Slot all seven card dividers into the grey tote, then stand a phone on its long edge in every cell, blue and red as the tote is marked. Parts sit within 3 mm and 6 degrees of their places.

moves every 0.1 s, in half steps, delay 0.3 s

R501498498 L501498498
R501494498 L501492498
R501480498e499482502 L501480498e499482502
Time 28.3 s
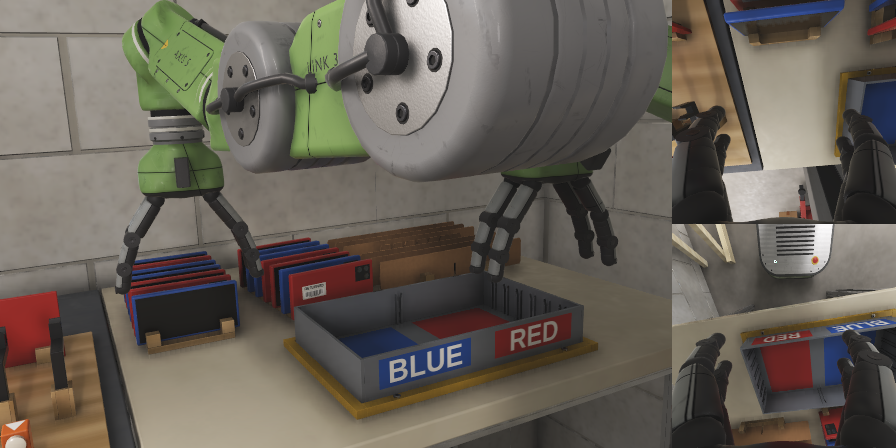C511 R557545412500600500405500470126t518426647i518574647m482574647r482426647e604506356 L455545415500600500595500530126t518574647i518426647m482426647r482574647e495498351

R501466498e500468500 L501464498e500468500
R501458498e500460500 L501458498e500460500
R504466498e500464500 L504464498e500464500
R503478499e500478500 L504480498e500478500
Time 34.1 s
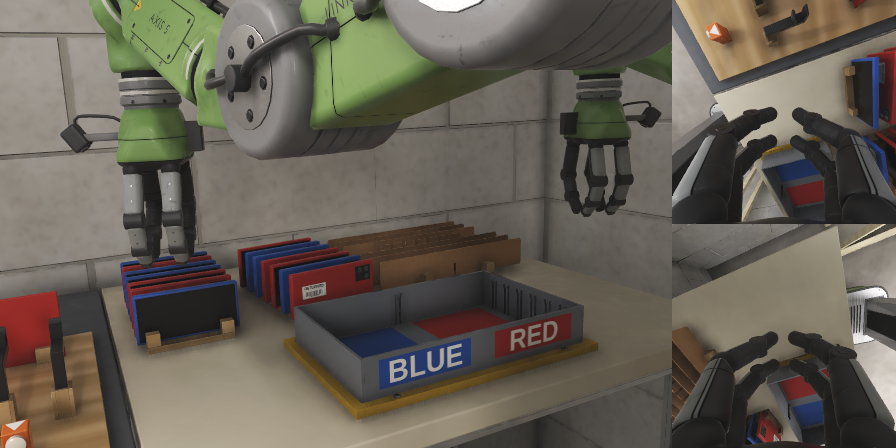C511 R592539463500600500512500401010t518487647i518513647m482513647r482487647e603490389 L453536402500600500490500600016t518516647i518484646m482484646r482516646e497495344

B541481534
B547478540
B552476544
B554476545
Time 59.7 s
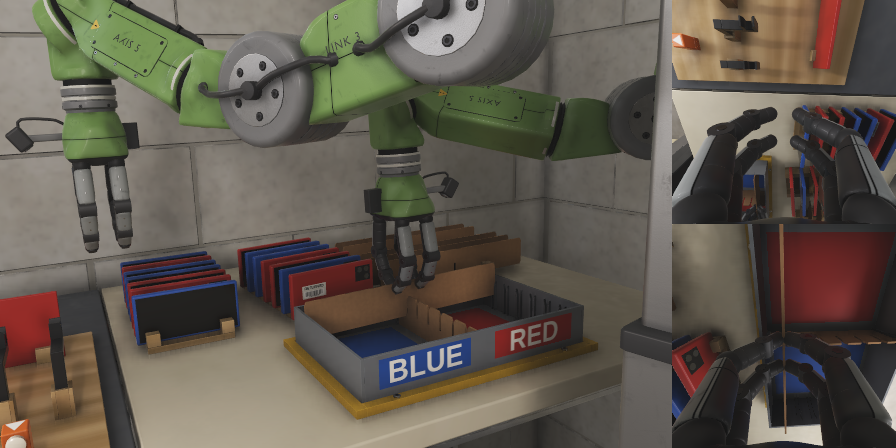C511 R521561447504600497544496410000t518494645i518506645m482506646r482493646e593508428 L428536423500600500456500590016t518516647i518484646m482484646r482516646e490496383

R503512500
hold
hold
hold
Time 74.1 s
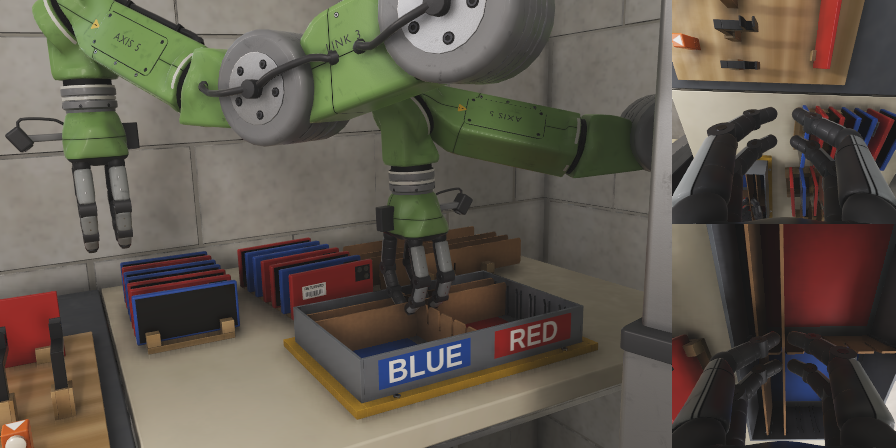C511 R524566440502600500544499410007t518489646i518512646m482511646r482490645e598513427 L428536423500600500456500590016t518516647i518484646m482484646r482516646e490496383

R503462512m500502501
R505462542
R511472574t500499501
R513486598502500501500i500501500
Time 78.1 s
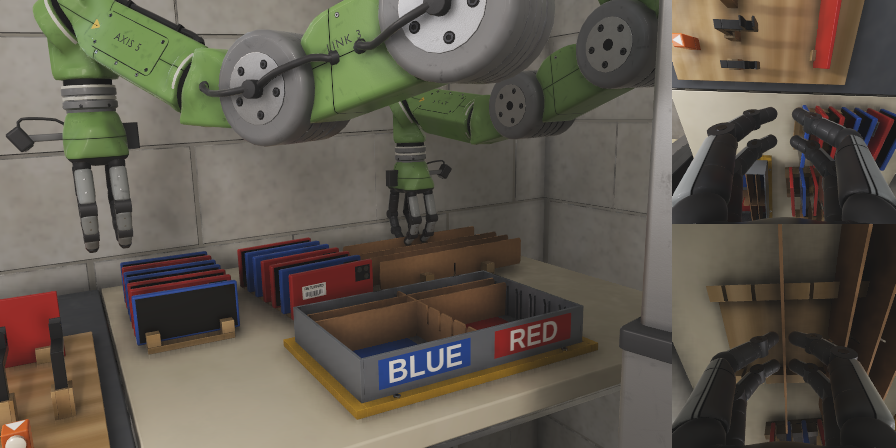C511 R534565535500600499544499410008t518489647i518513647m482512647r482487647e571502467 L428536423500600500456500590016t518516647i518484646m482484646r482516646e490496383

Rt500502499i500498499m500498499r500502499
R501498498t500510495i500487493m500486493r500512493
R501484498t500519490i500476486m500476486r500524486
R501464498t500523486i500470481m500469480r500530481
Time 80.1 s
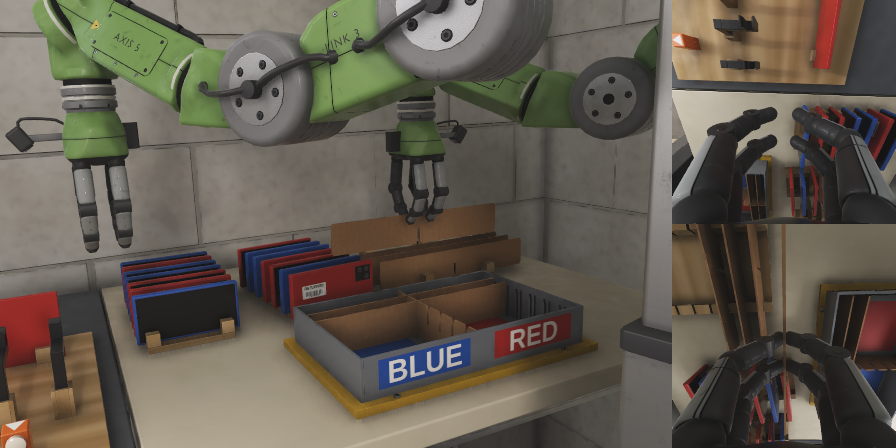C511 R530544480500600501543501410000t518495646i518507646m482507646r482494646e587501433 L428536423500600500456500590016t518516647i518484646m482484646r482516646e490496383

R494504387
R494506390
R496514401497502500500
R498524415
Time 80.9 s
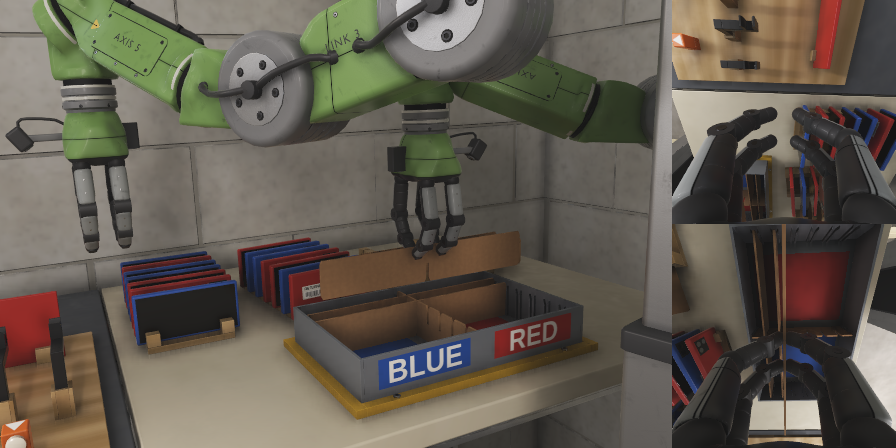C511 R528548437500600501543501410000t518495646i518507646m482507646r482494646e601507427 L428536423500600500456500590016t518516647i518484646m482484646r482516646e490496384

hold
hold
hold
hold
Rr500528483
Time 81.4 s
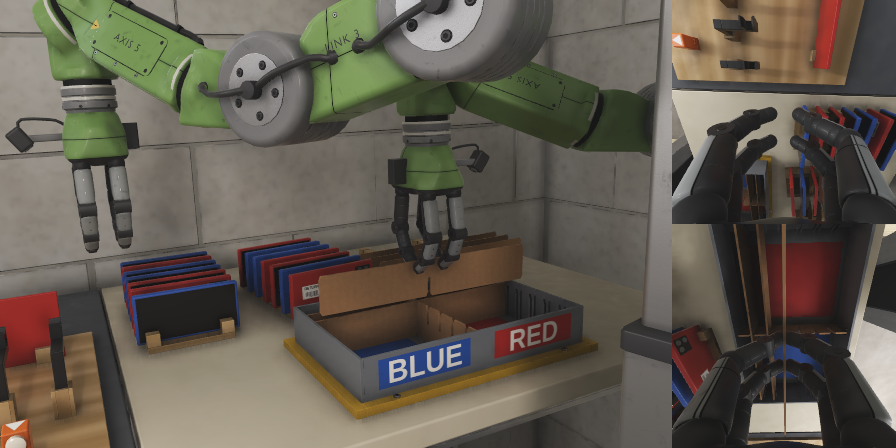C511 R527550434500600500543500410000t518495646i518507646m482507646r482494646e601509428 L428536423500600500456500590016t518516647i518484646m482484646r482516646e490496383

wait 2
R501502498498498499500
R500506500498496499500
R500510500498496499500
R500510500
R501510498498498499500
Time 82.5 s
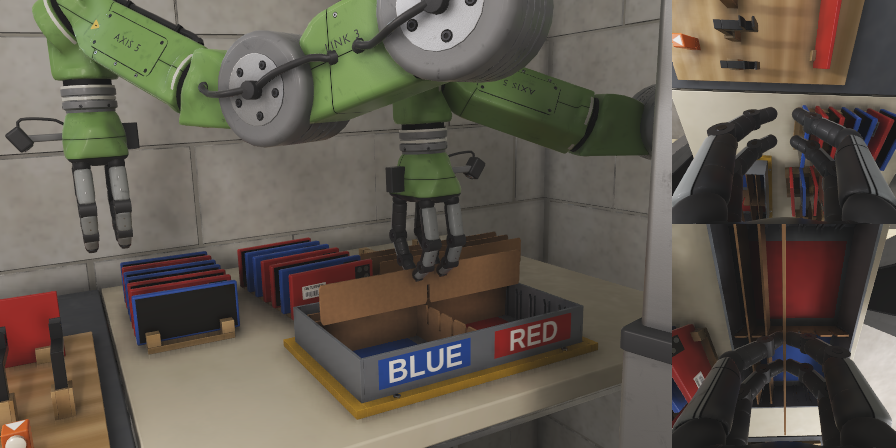C511 R527553434502600498545498411000t518495646i518507646m482507646r482494646e600510428 L428536423500600500456500590016t518516647i518484646m482484646r482516646e490496384

R501512498501500498500
R501512498501502498500
R501510498
R501510498
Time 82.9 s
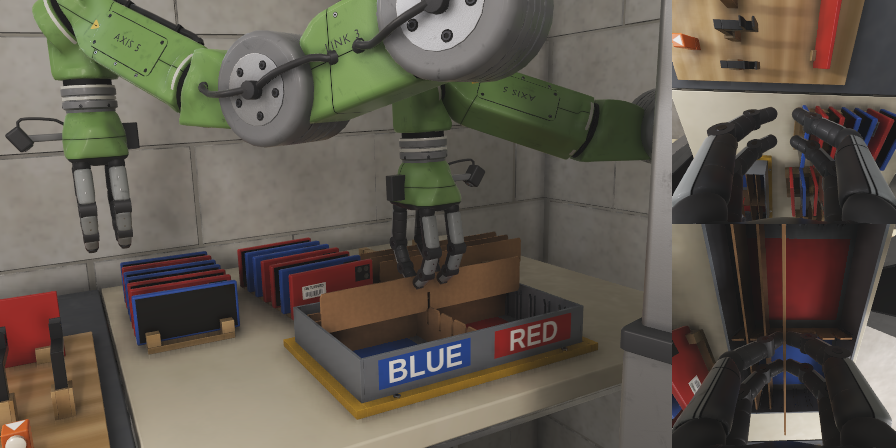C511 R527555434502600498545498411000t518495646i518507646m482507646r482494646e600511428 L428536423500600500456500590016t518516647i518484646m482484646r482516646e490496383

R503510500
R503512500
R501512498
R501510498
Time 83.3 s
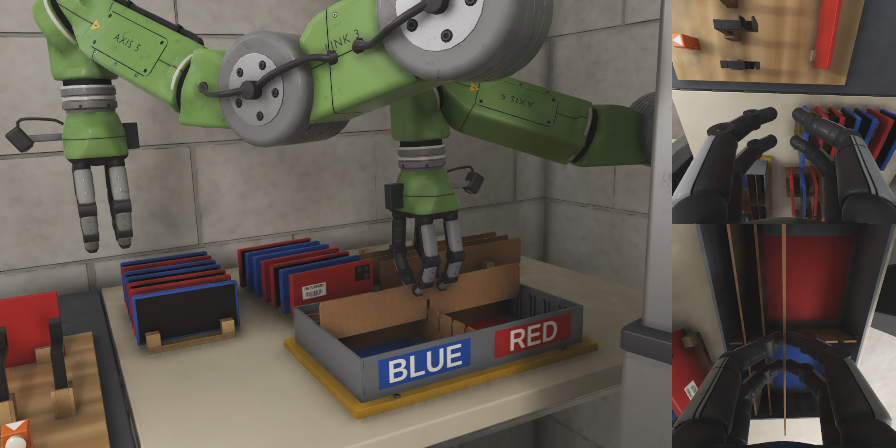C511 R527558434503600499545498411000t519495646i518507646m482507646r482494646e600512428 L428536423500600500456500590016t518516647i518484646m482484646r482516646e490496384

R503510500
R503510500500502500500
R500510500
R501512498
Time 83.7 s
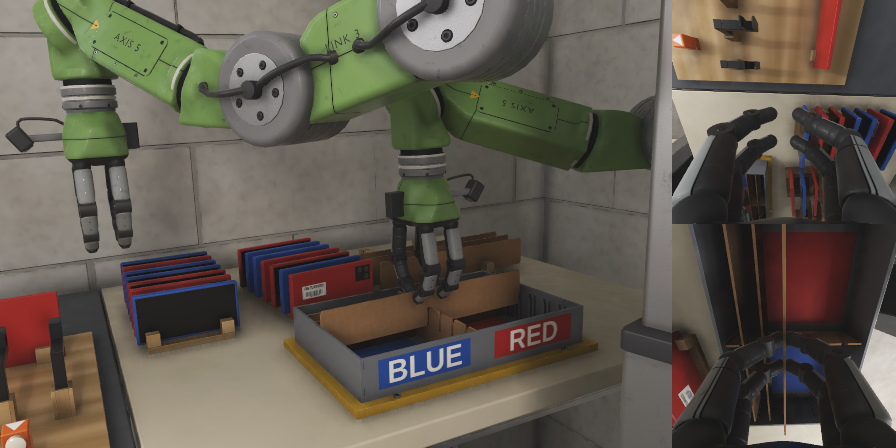C511 R527561434503600499545498411000t519495646i518507646m482507646r482494646e600513428 L428536423500600500456500590016t518516647i518484646m482484646r482516646e490496383

R503512500500500497500
R503510500
R501510498500502500500
R501512498i500469480r500527484
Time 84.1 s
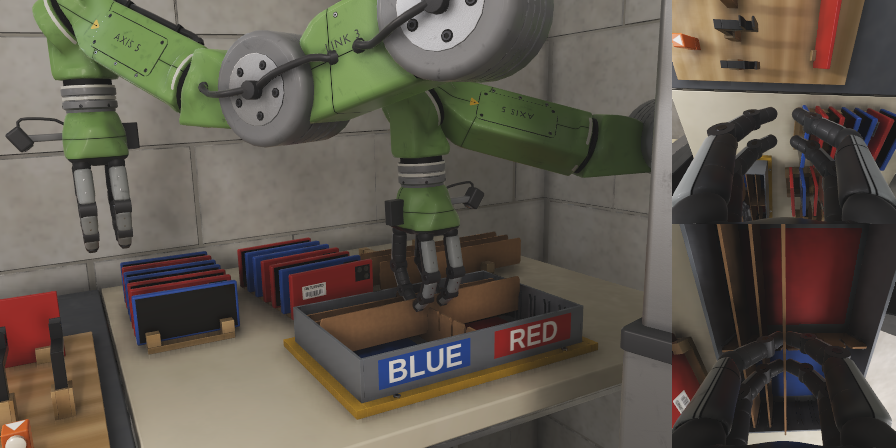C511 R527563434503600498544497410000t519495646i518507646m482507646r482494646e600514428 L428536423500600500456500590016t518516647i518484646m482484646r482516646e490496383

R503508500
hold
hold
hold
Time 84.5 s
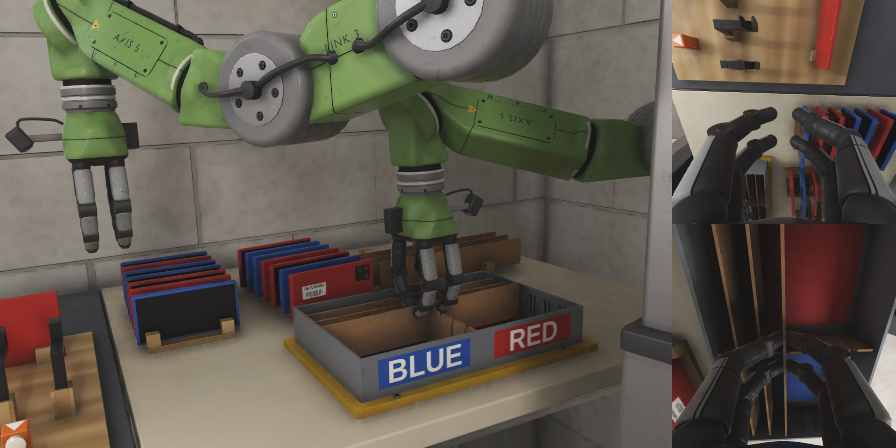C511 R527565434504600498543497410000t519494646i518507646m482507646r482494646e600515428 L428536423500600500456500590016t518516647i518484646m482484646r482516646e490496383

Rt500513493i500480489m500481490r500517491
Rt500502499i500496499m500496499r500503499
Rt500499500i500501500m500501500r500499500
Rt500499500i500501500m500501500r500499500
Rt500499499i500502499m500501499r500499499
Rt500498499i500502499m500502499r500498499
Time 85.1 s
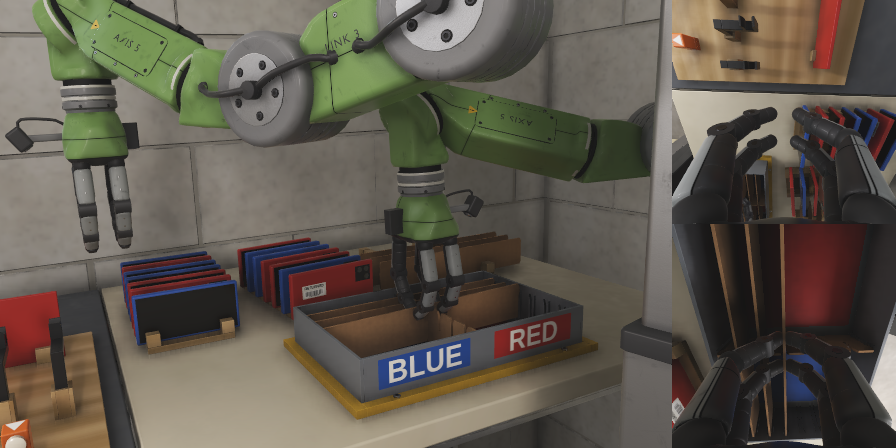C511 R527566434504600498543497410000t519493646i518507646m482507646r482493646e600515428 L428536423500600500456500590016t518516647i518484646m482484646r482516646e490496384

Rt500495500i500504500m500504500r500495500
Rm500505500r500493501
Rm500503501r500492502
Rm500501500r500492502
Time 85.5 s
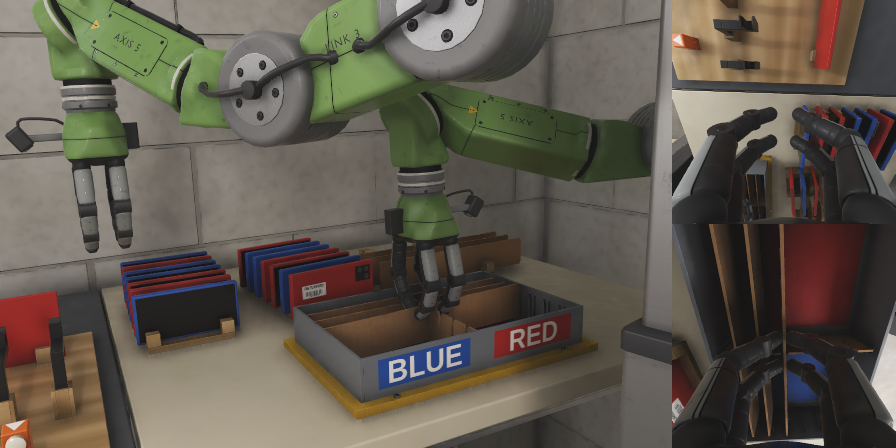C511 R527566434504600498543497410003t519491646i518510646m482510646r482492645e600515428 L428536423500600500456500590016t518516647i518484646m482484646r482516646e490496384

R501498498r500492502
R500492500
R502484501r500493502
R502472501r500494502
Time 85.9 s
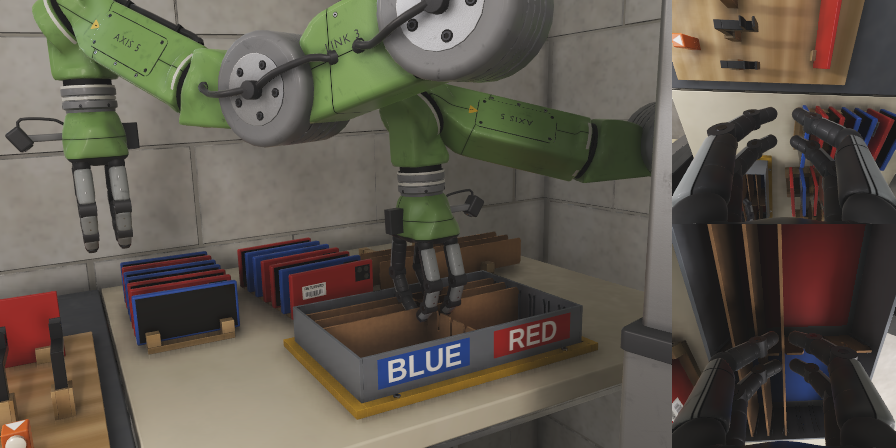C511 R527565434504600498543497410010t519487647i518513646m482514647r482489645e600515428 L428536423500600500456500590016t518516647i518484646m482484646r482516646e490496384

R503462510r500500501
R508462532r500504499
R515470559r500505499
R518484585
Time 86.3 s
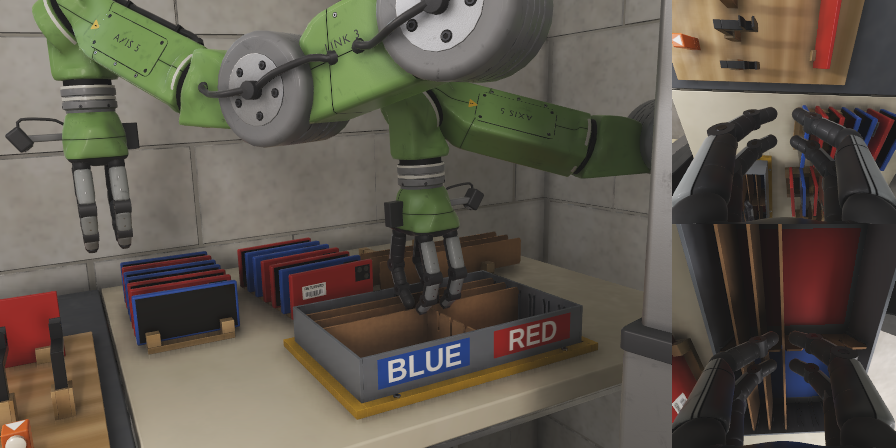C511 R527562435503600498543497410010t519487647i518513646m482513646r482482647e600514428 L428536423500600500456500590016t518516647i518484646m482484646r482516646e490496384

R520494599
R520498604503500500500
R519498606504500501500
R519500606
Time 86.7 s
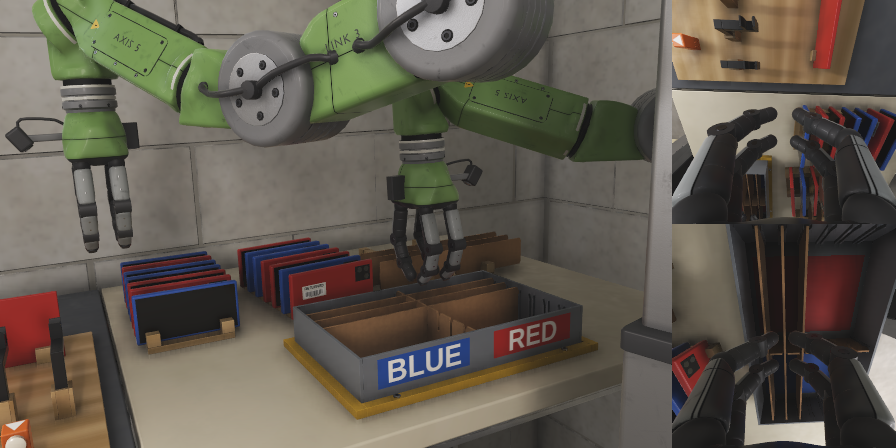C511 R529556449503600498543497410010t519487647i518513646m482513646r482486647e598510426 L429536423500600500456500590016t518516647i518484646m482484646r482516646e490496383

R520498604503498502500
R522498606
R522498606
R520498604504500501500
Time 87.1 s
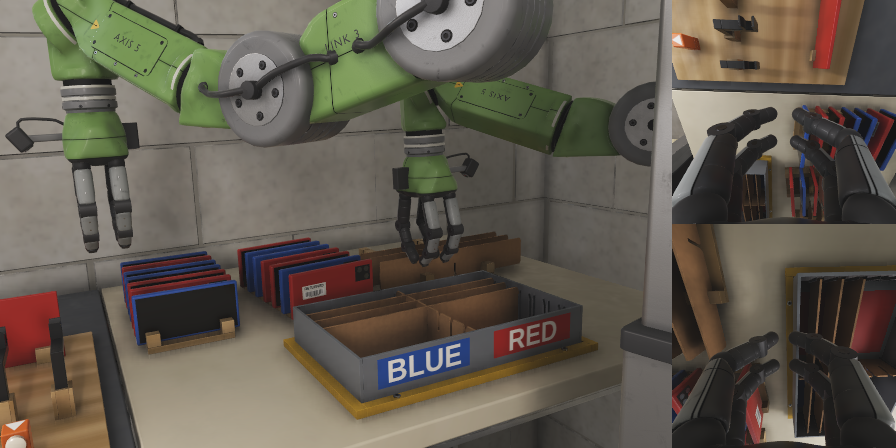C511 R533556468503600498543497410010t519487647i518513646m482513646r482487647e594509428 L428536423500600500456500590016t518516647i518484646m482484646r482516646e490496383

R519500606
R519502606
R520504602503500502500
R519506590
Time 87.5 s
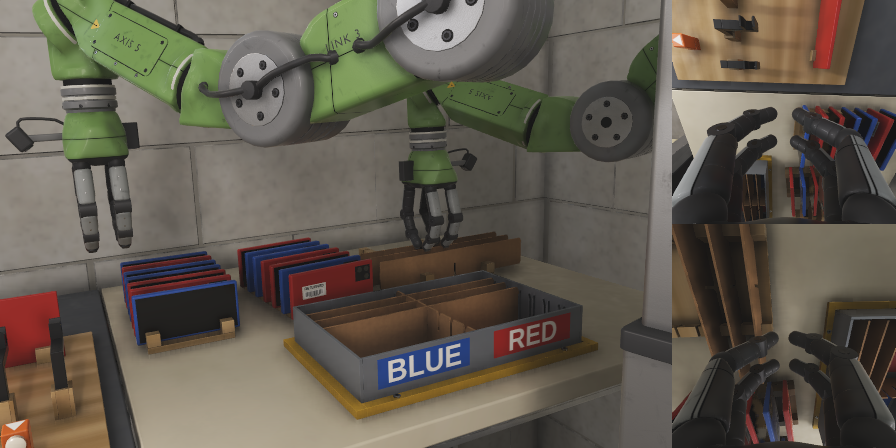C511 R537556493501600499544498410010t519487647i518513646m482513646r482487647e585508438 L428536423500600500456500590016t518516647i518484646m482484646r482516646e490496383

R515508575
R511506554
R507504533
R502502514
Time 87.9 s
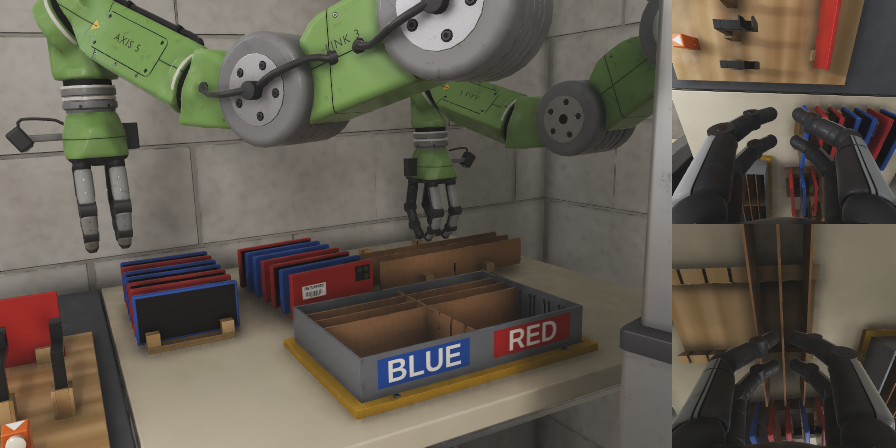C511 R540557511500600499544499410010t519487647i518513646m482513646r482487647e581507447 L428536423500600500456500590016t518516647i518484646m482484646r482516646e490496383

R500500503
hold
R501498498
hold
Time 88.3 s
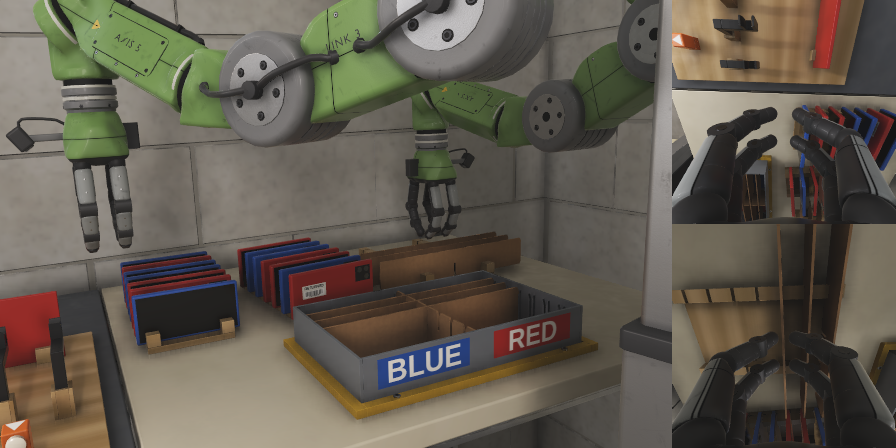C511 R542558519500600500544500410010t519487647i518513646m482513646r482487647e579506453 L429536423500600500456500590016t518516647i518484646m482484646r482516646e490496383

hold
R500510497
R497520498499498502500
R498524499
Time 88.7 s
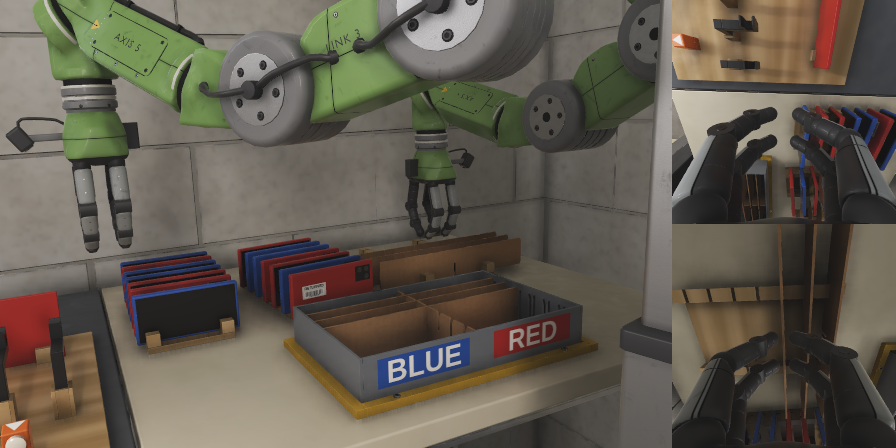C511 R542558519500600500544500410010t519487647i518513646m482513646r482487647e579507453 L428536423500600500456500590016t518516647i518484646m482484646r482516646e490496383

R501522498
R501516498
R501508498
R503502500
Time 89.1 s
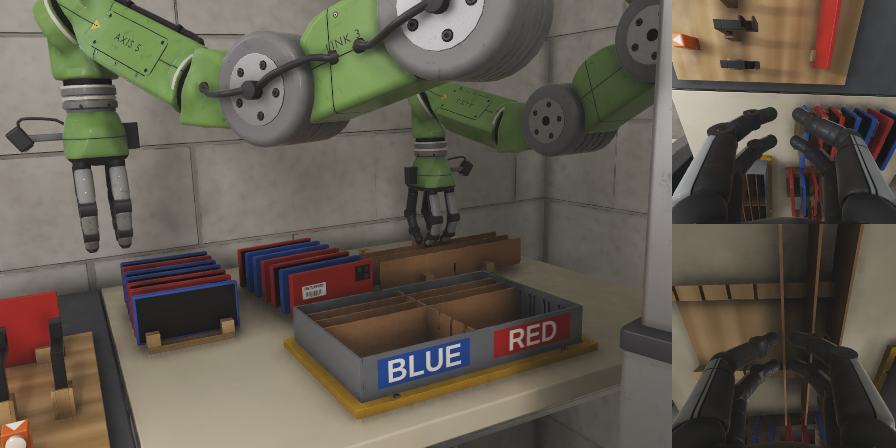C511 R541562519500600500545500411010t519487647i518513646m482513646r482487647e579508453 L428536423500600500456500590016t518516647i518484646m482484646r482516646e490496383

hold
hold
hold
Rt500505500i500496500m500496500r500505500
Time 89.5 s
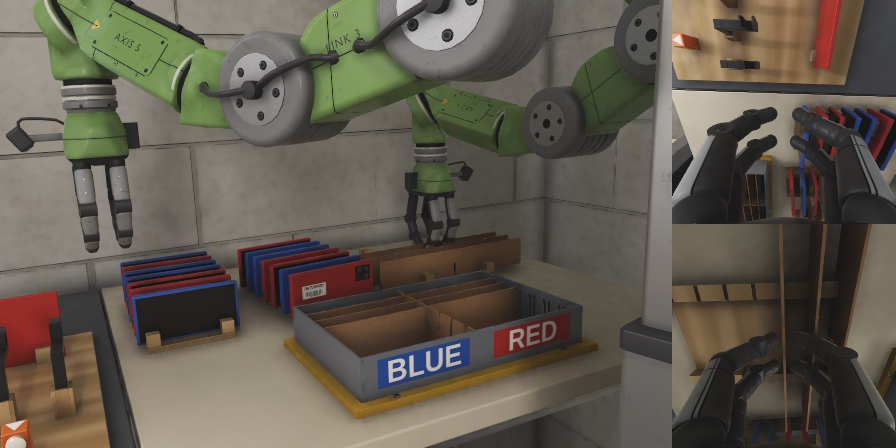C511 R541564519500600500545500411010t519487647i518513646m482513646r482487647e579509452 L429536423500600500456500590016t518516647i518484646m482484646r482516646e490496383

hold
Rt500505500i500495500m500496500r500505500
Rt500505500i500495500m500495500r500505500
Ri500495500r500505500
Rt500501499i500499499m500499499r500502499
Rt500509495i500487493m500488493r500513493
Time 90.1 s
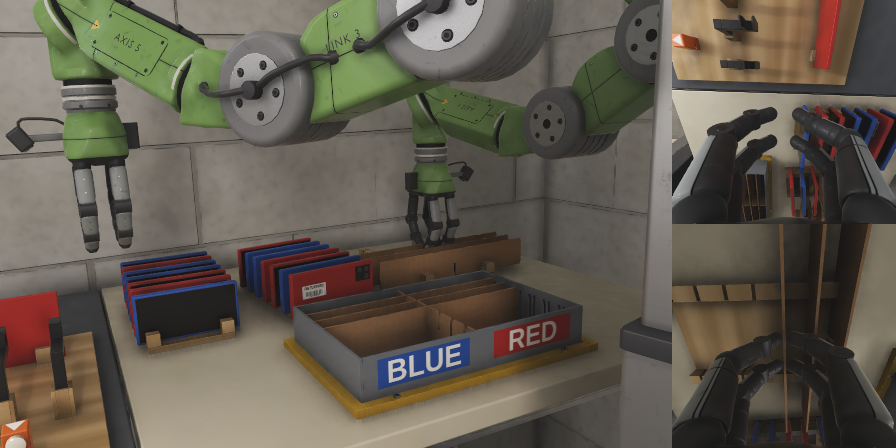C511 R541564519500600500545500411002t519492647i518509647m482510646r482491647e579509452 L428536423500600500456500590016t518516647i518484646m482484646r482516646e490496383

Rt500517491i500476486m500476487r500524486
Rt500522487i500469480m500470481r500530480
Ri500470481m500471482r500529481
Rr500529482
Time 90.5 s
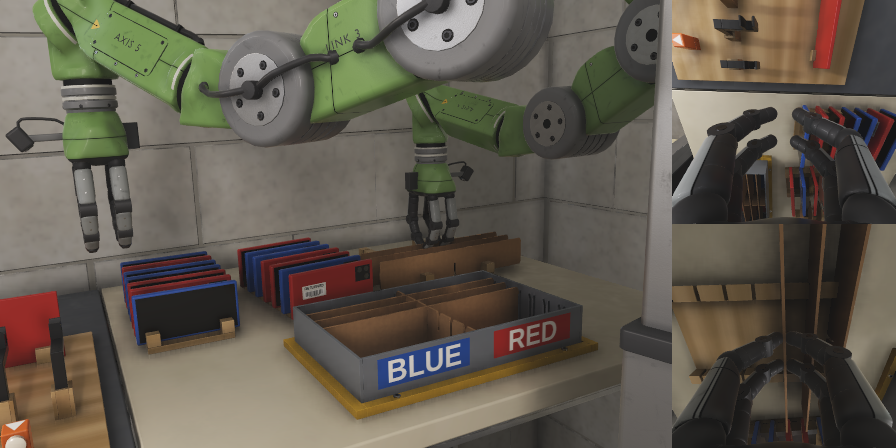C511 R541564519500600500545500411000t519494646i518508646m482508646r482494646e579509452 L428536423500600500456500590016t518516647i518484646m482484646r482516646e490496383

Rt500520488
R501490498
R501474498
R501448498
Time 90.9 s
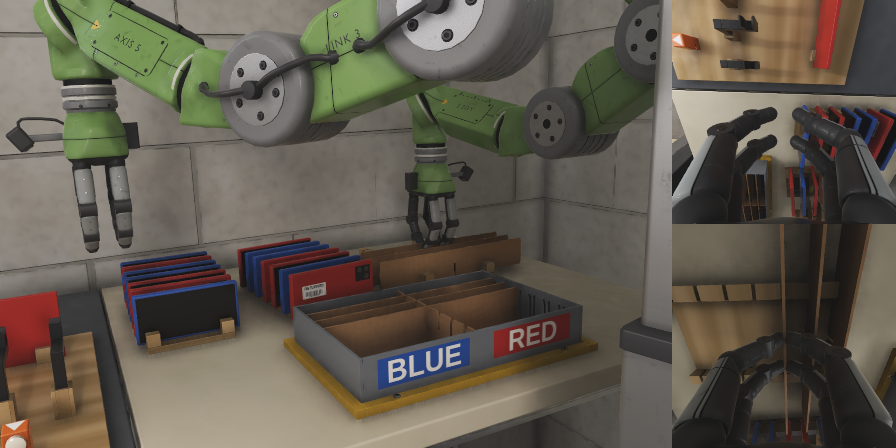C511 R541564519500600500545500411000t519495646i518507646m482507645r482495646e579509452 L428536423500600500456500590016t518516647i518484646m482484646r482516646e490496383

R500422497
R499416479
R496430444
R490454411
